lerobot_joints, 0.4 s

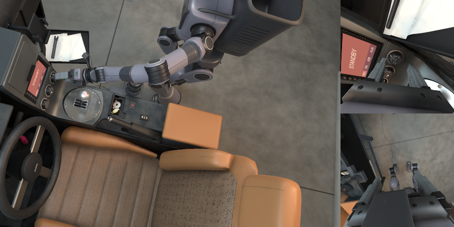R joints 108 -1 -80 75 -74 103 -101, 401 47 1060, 0 0 -100, 0 -100 0, 94. L joints -55 131 10 89 -11 -18 -112, 606 480 886, 84 9 -53, -49 -29 -82, 58. Torso joints 319. Camera 333 1016 2355, -16 -32 -94, -96 -18 22
{"right_j1.pos": 108.5, "right_j2.pos": -1.4, "right_j3.pos": -80.3, "right_j4.pos": 74.6, "right_j5.pos": -74.2, "right_j6.pos": 103.3, "right_j7.pos": -100.5, "right_grip.pos": 100, "left_j1.pos": -54.7, "left_j2.pos": 130.7, "left_j3.pos": 10.2, "left_j4.pos": 88.8, "left_j5.pos": -10.7, "left_j6.pos": -17.6, "left_j7.pos": -112.4, "left_grip.pos": 62, "t1.pos": 319.0}

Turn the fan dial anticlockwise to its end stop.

{"right_j1.pos": 108.5, "right_j2.pos": -1.4, "right_j3.pos": -80.3, "right_j4.pos": 74.6, "right_j5.pos": -74.2, "right_j6.pos": 103.3, "right_j7.pos": -100.5, "right_grip.pos": 100, "left_j1.pos": -67.3, "left_j2.pos": 127.0, "left_j3.pos": 22.1, "left_j4.pos": 80.5, "left_j5.pos": -32.5, "left_j6.pos": -19.3, "left_j7.pos": -102.3, "left_grip.pos": 62, "t1.pos": 318.9}
